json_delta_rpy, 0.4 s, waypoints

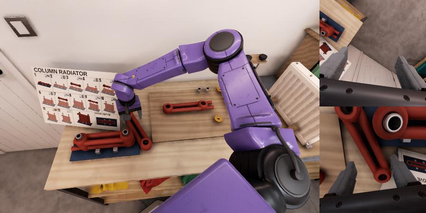R 513 -144 114, 1 1 -100, 25 97 1, 67. L 469 372 460, 0 0 -100, 0 100 0, 94. Base. Head -33 52. Camera 113 -41 695, 52 -34 -78, -54 -84 0

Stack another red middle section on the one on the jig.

{"right": {"position": {"x": -0.5, "y": -4.4, "z": -8.0}, "rotation": {"roll": -0.3, "pitch": 0.4, "yaw": 14.2}}, "left": {"position": {"x": 0.0, "y": 0.4, "z": -1.0}}, "base": {"forward": 0.1, "left": 0.0, "turn_left": 0.0}, "head": {"pan": 0.1, "tilt": 0.0}}
